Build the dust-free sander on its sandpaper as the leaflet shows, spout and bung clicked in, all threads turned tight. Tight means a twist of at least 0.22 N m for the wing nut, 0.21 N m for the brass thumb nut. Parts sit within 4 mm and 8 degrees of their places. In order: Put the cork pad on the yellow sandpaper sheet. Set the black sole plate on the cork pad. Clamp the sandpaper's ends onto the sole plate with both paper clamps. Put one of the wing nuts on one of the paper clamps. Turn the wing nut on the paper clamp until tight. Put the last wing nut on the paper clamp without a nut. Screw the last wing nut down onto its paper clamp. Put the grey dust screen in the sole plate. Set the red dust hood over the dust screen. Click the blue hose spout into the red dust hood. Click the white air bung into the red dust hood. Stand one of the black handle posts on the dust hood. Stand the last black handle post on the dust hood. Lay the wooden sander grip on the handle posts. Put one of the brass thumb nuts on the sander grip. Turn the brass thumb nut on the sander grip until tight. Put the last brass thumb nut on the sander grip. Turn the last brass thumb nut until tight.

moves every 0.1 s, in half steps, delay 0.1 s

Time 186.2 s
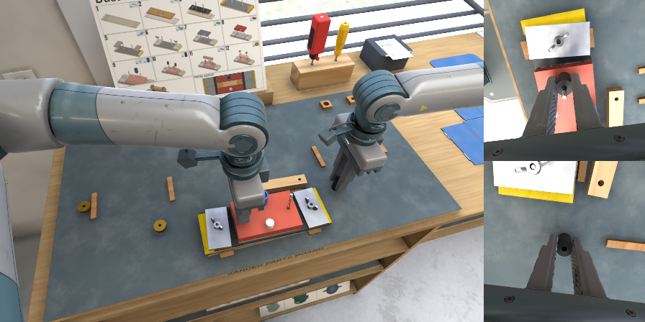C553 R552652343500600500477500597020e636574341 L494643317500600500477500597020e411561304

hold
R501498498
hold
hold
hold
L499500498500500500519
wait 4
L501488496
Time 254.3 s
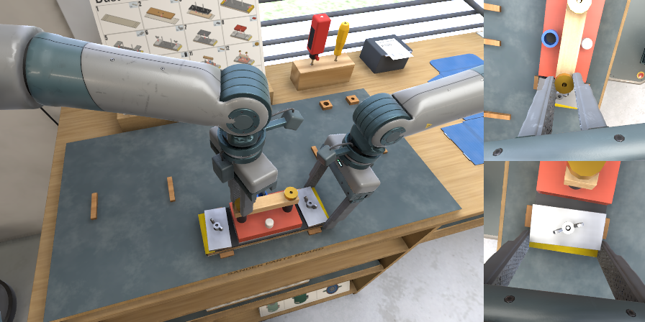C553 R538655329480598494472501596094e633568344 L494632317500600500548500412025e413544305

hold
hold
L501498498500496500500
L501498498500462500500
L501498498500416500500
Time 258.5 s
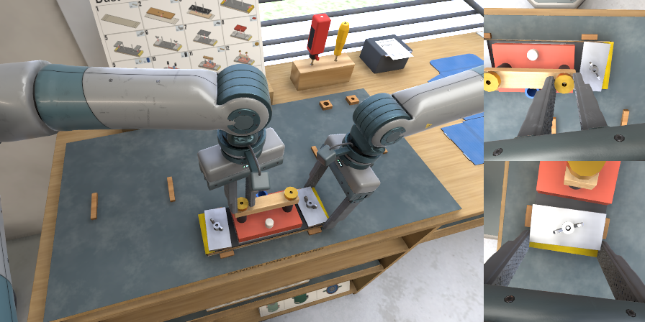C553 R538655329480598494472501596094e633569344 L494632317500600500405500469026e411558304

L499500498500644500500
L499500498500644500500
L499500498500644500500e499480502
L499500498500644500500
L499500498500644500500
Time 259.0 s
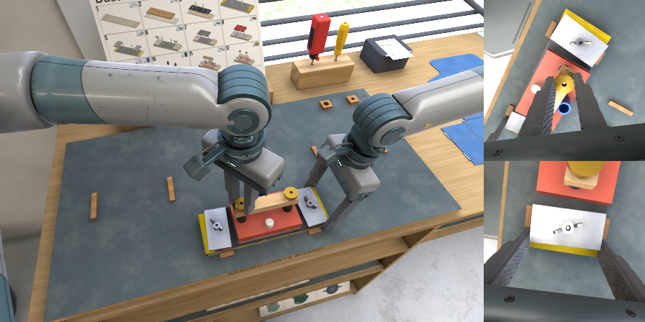C553 R538655329480598494472501596094e633569344 L494632317500600500427500568026e411554304

L499500498500644500500
L499500498500644500500e499484502
L499500498500644500500
L499500498500644500500
L499500498500644500500
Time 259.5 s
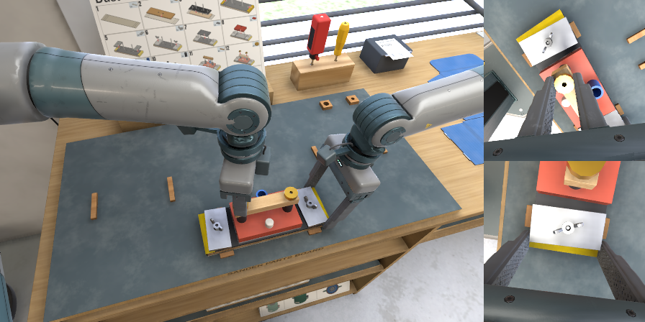C553 R538655329480598494472501596094e633569344 L494632317500600500524500597026e411550305

L499500498501644498500
L499500498501644498500e502484501
L499500498501644498500
L499500498500644500500
L499500498500642500500
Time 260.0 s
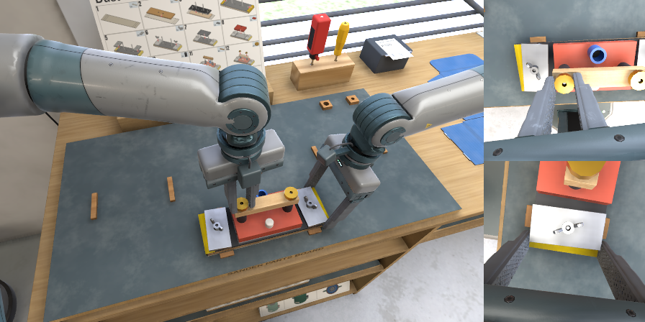C553 R538655329480598494472501596094e633569344 L494632317500600499597500525026e412547305

L499500498500642500500
L499500498500644500500
L499500498501644498500
L499500498501640498500
L499500498500606500500
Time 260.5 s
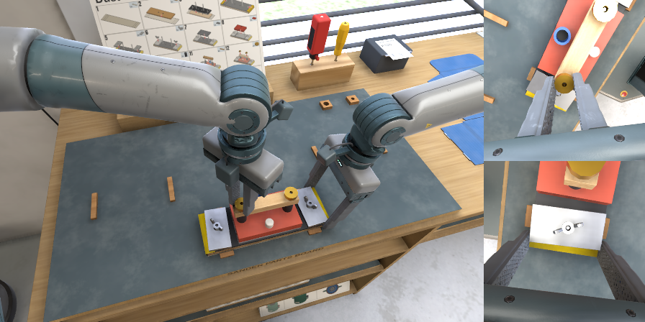C553 R538655329480598494472501596094e633569344 L494632317500600500569500428026e413545305

L499500498500560500511
hold
hold
hold
L501498498500496500500
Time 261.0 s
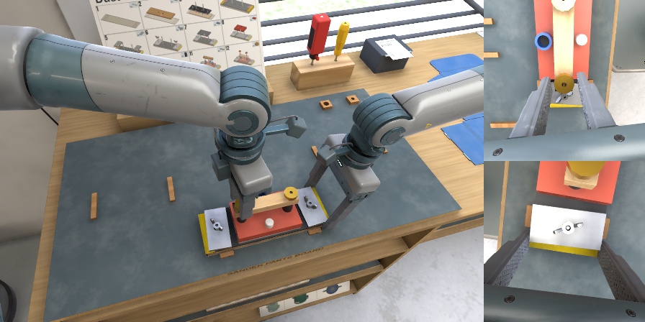C553 R538655329480598494472501596094e633569344 L494633317500600500539500408037e413544305

L501498498500462500500
L501498498500416500500e501504498
L501498498500378500500
L499498498500362500500
L498496499500358500500
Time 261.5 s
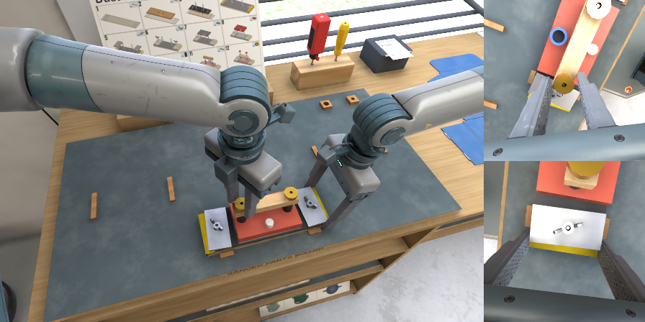C553 R538655329480598494472501596094e633569344 L494633317500600499578500437037e413545305

L499500498500356500500
L501500498500356500500
L501500498500356500500e502508501
L501498498499358502500
L501498498499356502500
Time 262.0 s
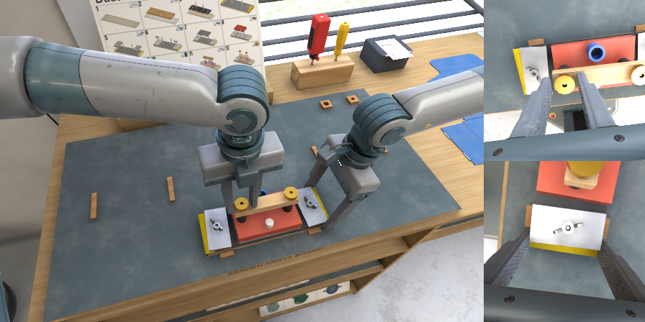C553 R538655329480598494472501596094e633569344 L494632317501600499593500538037e411548305

L499500496500356500500
L499500498502356501500
L499498498502356501500
Re499500502 L501498498500358500500e500514500
L501498498500356500500
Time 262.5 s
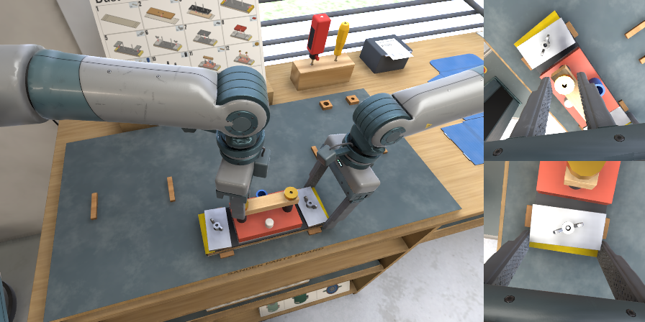C553 R538655329480598494472501596094e633569344 L494633317500600500512500599037e411551304

L501498498500356500500
L499498498500356500500
L499498498500358500500e499516498
L499500498500356500500
L499500498500356500500e498514499
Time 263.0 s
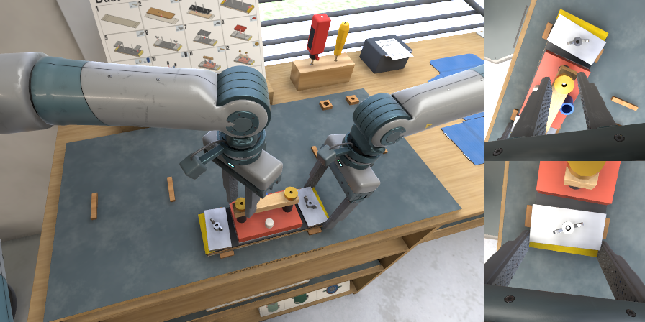C553 R538655329480598494472501596094e633569344 L494632317500600500419500559037e411554304

L501500498500356500500
L501498498500356500500
L501496498500356500500
L499498498500356500500
L499500498501358498500e497516495
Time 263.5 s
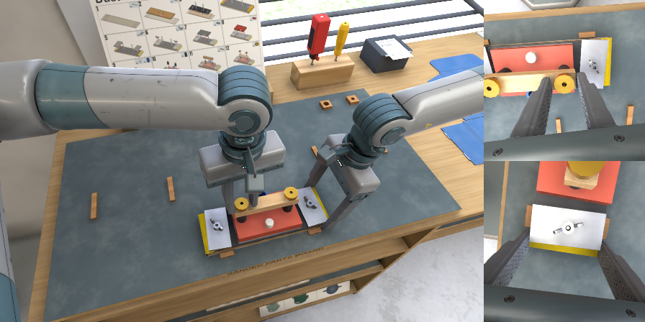C553 R538655329480598494472501596094e633569344 L494632317499600500410499457037e411557304

L499500498500386500500
L499498498500432500478
hold
hold
hold
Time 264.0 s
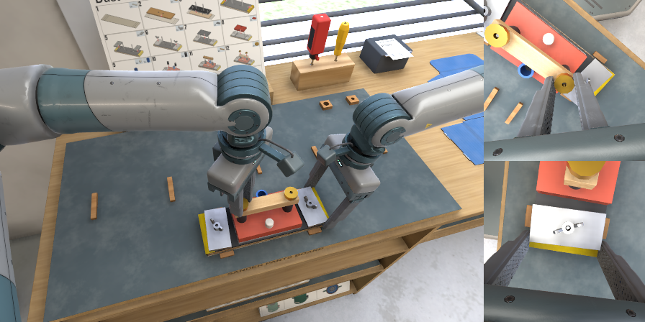C553 R538655329480598494472501596094e633569344 L494633317499600500451499413027e411560304

hold
hold
L501498498500548500500
L501498498500596500500
L501498498501630498500
L499498498501640498500e500480500
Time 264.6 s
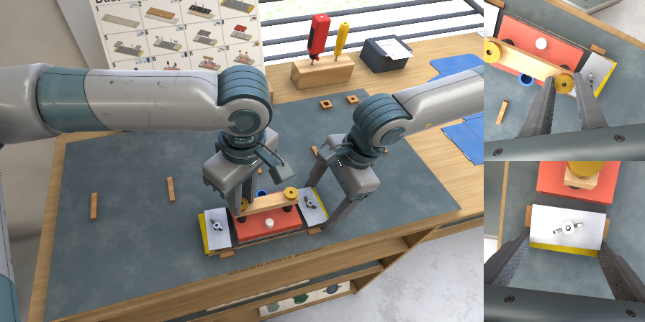C553 R538655329480598494472501596094e633569344 L494633317499600500426499433027e411559304

L499498498501642498500
L499498498500644500500
L499498498500644500500
L499498498500644500500
L499498498500644500500e498486499
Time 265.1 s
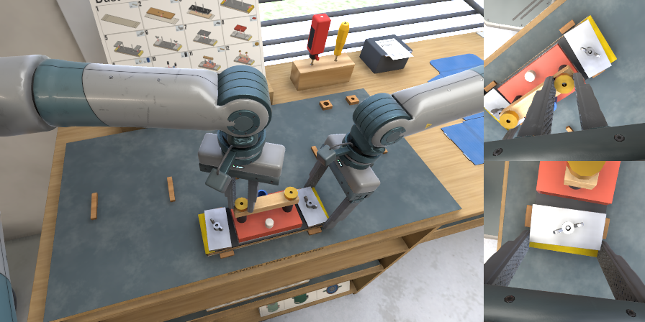C553 R538655329480598494472501596094e633569344 L494633317500600500405500532027e411555304

L499498498500644500500
L499500498500644500500
L499500498500642500500
L499500498500642500500
L499500498500644500500e499482502
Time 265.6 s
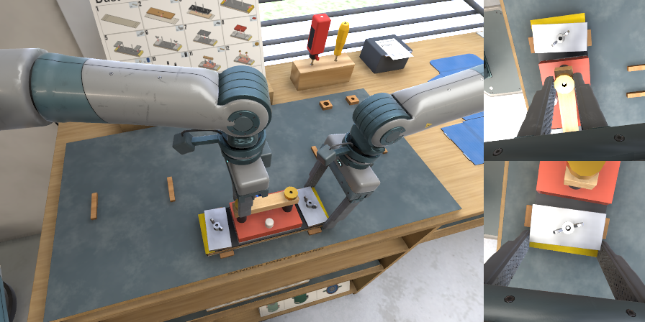C553 R538655329480598494472501596094e633568344 L494633317500600500482500598027e411552304

L499500498500644500500
L499500498500644500500
L499500498500644500500
L499500498500644500500
L499500498500644500500e502484501
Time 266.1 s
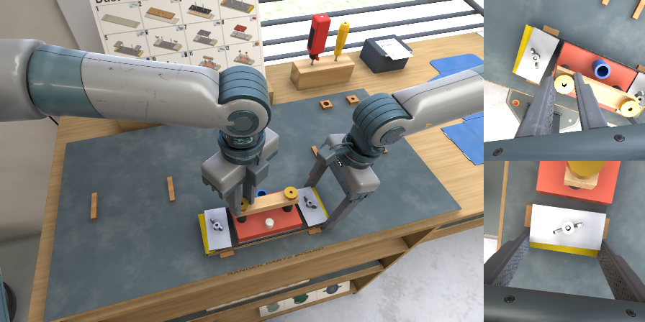C553 R538655329480598494472501596094e633569344 L494633317500600500577500563027e412549305

L499500498500644500500
L499500498500644500500
L499500498500644500500
L499500498500644500500e503488503
L499500498500644500500
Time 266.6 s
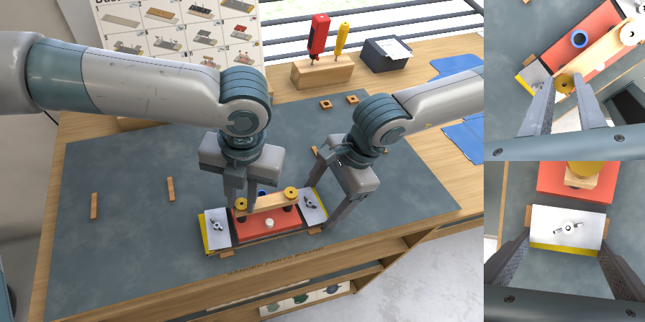C553 R538655329480598494472501596094e633570344 L494633317500600500593500463027e412546305

L499500498500640500500
L501500498500606500500
L501500498500560500510
hold
hold
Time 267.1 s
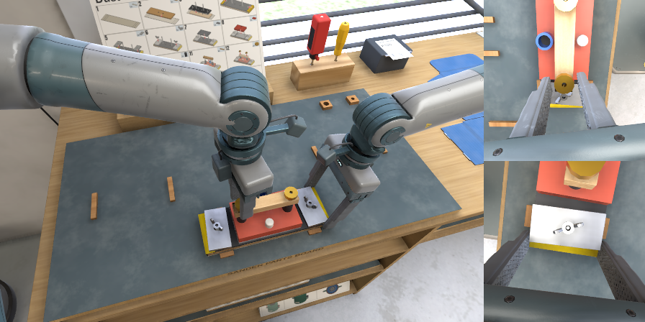C553 R538655329480598494472501596094e633569344 L494633317500600500539500408037e413544305

hold
L499496498500496500500
L499498498500460500500
L499498498500414500500
L499498498500378500500e497508497
L499498498500364500500
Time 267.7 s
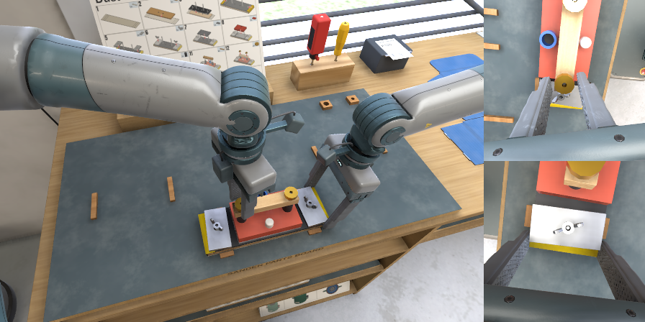C553 R538655329480598494472501596094e633569344 L494633317500600500556500417037e413545305

L501498498500358500500
L501498498500356500500
L501498498500356500500
L499498498500356500500
L499498498502358501500
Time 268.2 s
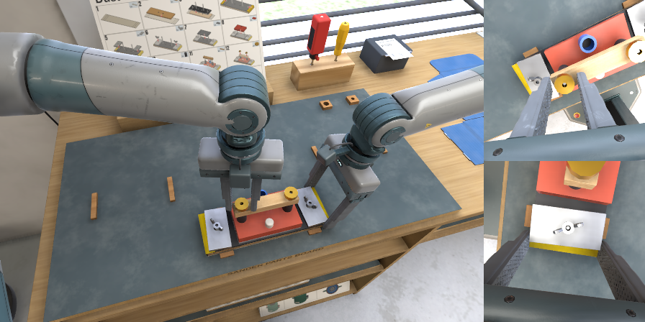C553 R538655329480598494472501596094e633569344 L494633317500600499600500507037e412547305

L499500498499358502500e498512501
L501500496500356500500
L501500498500356500500
L501500498500356500500e500512500
L499498498500356500500
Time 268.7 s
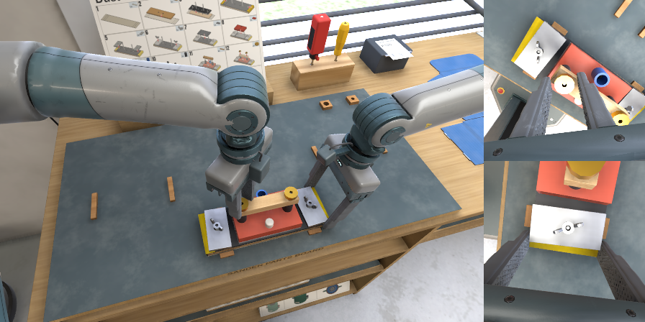C553 R538655329480598494472501596094e633568344 L494633317501600500542500591037e411550304

L499498498500356500500
L499498498500356500500
L501498498500356500500
L501498498500356500500
L499498498500358500500
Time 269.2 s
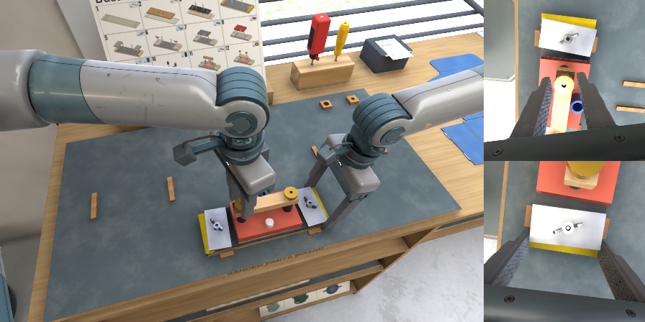C553 R538655329480598494472501596094e633569344 L494633317501600500441500581037e411553304

L499498496500358500500e501516498
L499498496500356500500
L501498498500356500500e502510501
L501502498500356500500
L499498498500356500500
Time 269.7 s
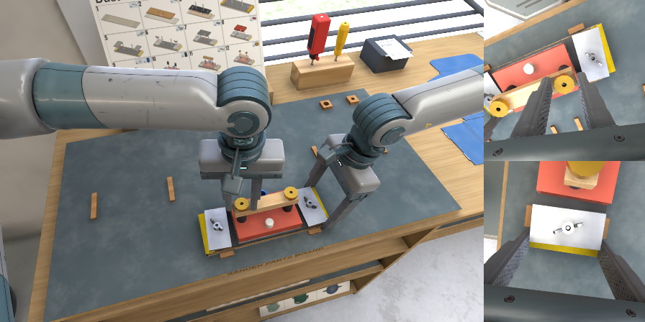C553 R538655329480598494472501596094e633568344 L494633317500600501401500488037e411557304

L499496498500356500500
L499498498500386500500
L499500498500432500478
hold
hold
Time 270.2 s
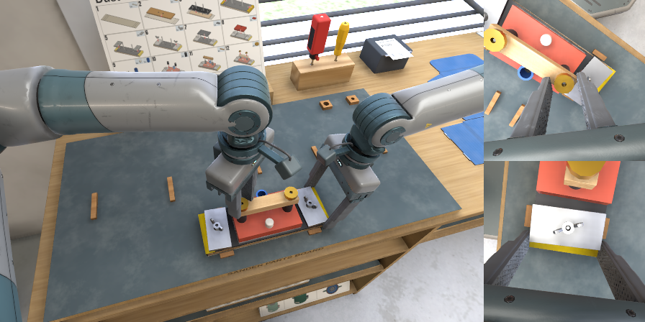C553 R538655329480598494472501596094e633569344 L494633317499600500449500414027e411560304

hold
hold
hold
L501500498500548500500
L501500498500596500500e499484502
L501500498501632498500
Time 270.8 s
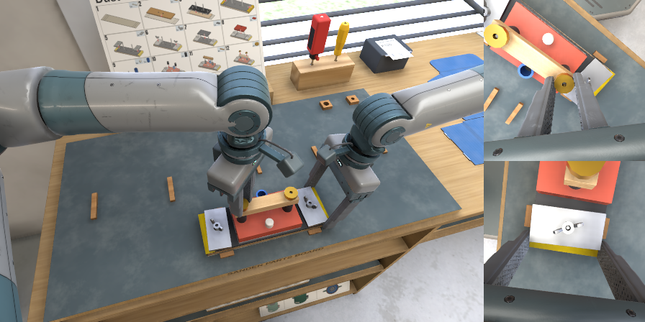C553 R538655329480598494472501596094e633569344 L494633317499600500446500416027e411560304

L501500498500642500500
L499500496500646500500
L499500496500646500500
L499500496500644500500e500484500
L499500496500642500500
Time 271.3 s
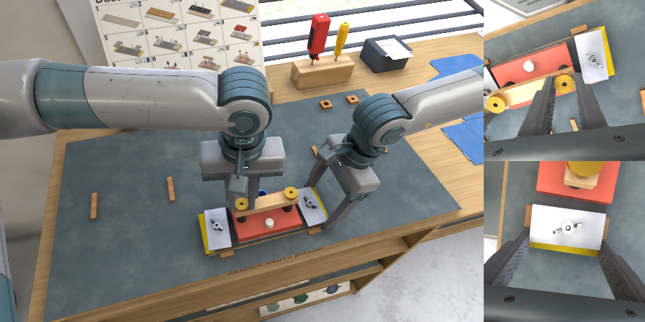C553 R538655329480598494472501596094e633569344 L494633318500600500400500502027e411557304

L499500498500640500500
L499500498500640500500
L499500498500638500500
L499500498500638500500
L499500498500640500500
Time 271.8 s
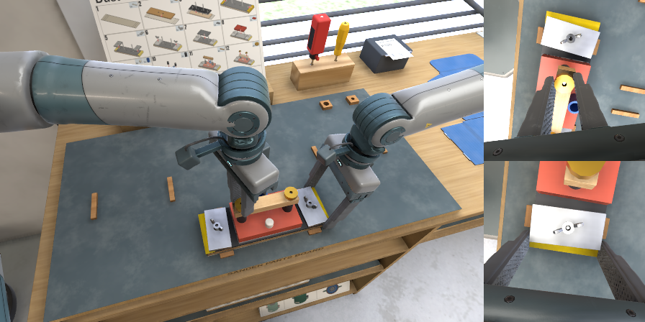C553 R538655329480598494472501596094e633568344 L494633317500600500451500587027e411553304

L499500498500640500500e501482502
L497500497500640500500
L499500498500638500500
L499500498500638500500
L498500499500638500500
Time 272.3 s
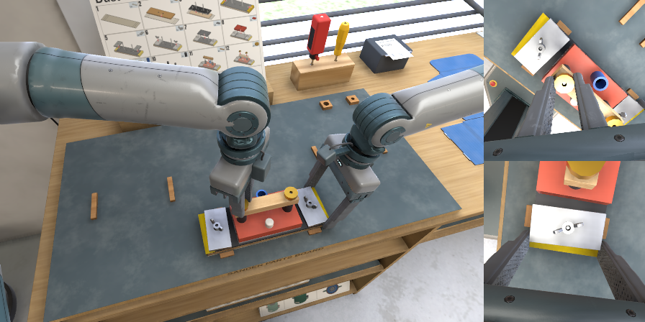C553 R538655329480598494472501596094e633569344 L494633317501600500550500587027e411550305

L498500499500640500500e504486501
L498500499500640500500
L498500499500640500500
L498500499502642501500e503486503
L499500498500626500500
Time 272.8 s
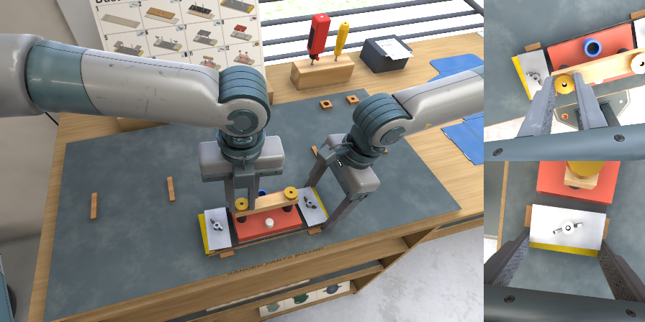C553 R538655329480598494472501596094e633570344 L494633317500600499600500502026e412547305

L499500496500584500500
hold
hold
hold
hold
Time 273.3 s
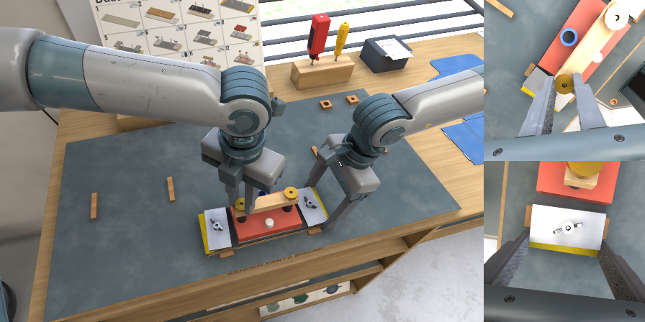C553 R538655329480598494472501596094e633569344 L494633317500600499585500448025e413545305

R501498498500500500516 L499500498500504500512
hold
hold
R499498498
hold
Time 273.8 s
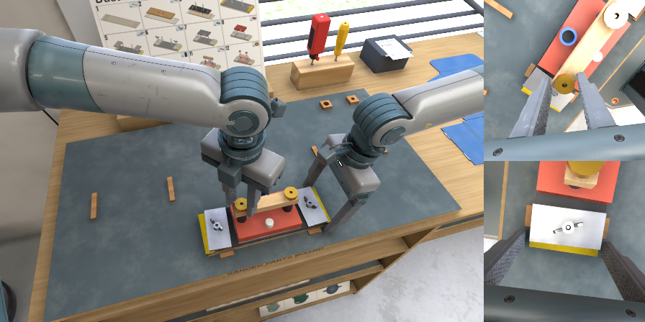C553 R538655329480598493472501596110e633569344 L494633317500600499584500446037e413545305

R502492499501500498500 L499488498
R510482501501500496500 L499476498500498500503
R524462505504500493500 L493462496500484500500
R539442509505500489500 L485456494500464500506
R554420515505500483500 L472466490500432500500
R566402518506500479500 L458482486502402501505
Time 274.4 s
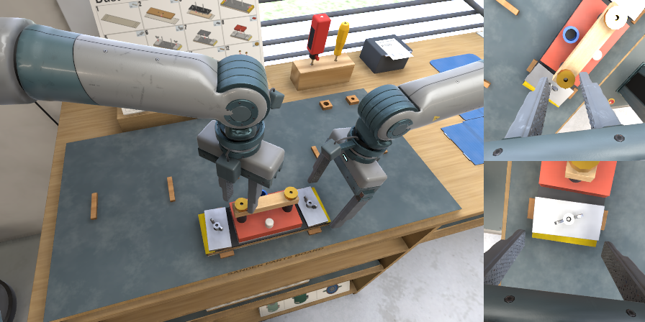C553 R542650330483599495472500596110e635565344 L493628317500600499589500453043e411542304

R567400519506500479500 L449496484500380500500e454500464
R562408515506500479500 L442502484500370500505e451502459
R547430511502500484500 L442504484500366500500
R533454507501500488500 L442506484500364500505
R518474503 L442504484500362500500
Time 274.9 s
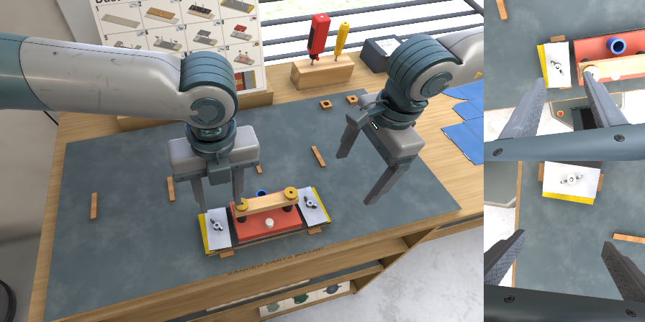C553 R555631334497600499473500596110e640550342 L482627315500600500594500535053e401541296

R508486500 L442506484500362500504e451510451
R502494499 L443520482499366502500
Re493490502 L447540483499370502500
L454568485499392502500
L465590490500420500500
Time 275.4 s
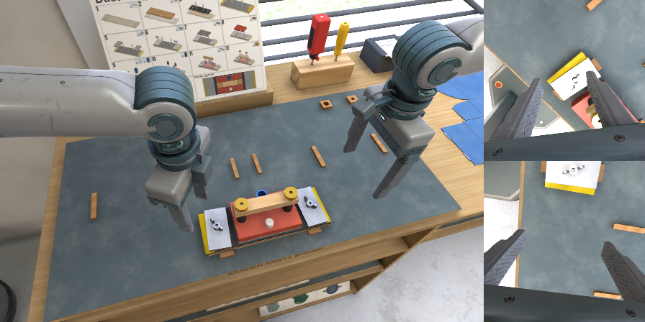C553 R557627334500600499473501596110e641548342 L470630312500600500521500598062e391545286

L479602492500452500500
L491600495500474500500
L497582497
L499558498
L503532497
